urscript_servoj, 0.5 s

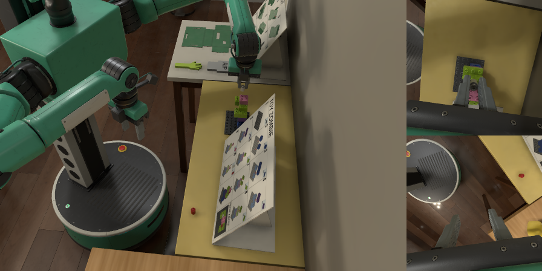R joints 116 44 -94 128 -67 89 0, 409 -145 279, 0 1 -100, 99 -11 0, 51. L joints 107 52 -108 107 -84 94 -13, 547 308 176, -8 19 -98, 92 40 1, 15. Torso joints 551. Camera 945 -644 1061, -34 56 -75, 86 51 0
servoj([2.0295, 0.7632, -1.6440, 2.2301, -1.1642, 1.5555, -0.0037]) # right
rq_move(138) # right
servoj([1.8732, 0.9007, -1.8801, 1.8708, -1.4678, 1.6491, -0.2297]) # left
rq_move(221) # left
set_torso([0.551])

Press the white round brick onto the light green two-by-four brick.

servoj([1.8641, 0.8960, -1.8788, 1.8715, -1.4672, 1.6378, -0.2011]) # left
rq_move(254) # left
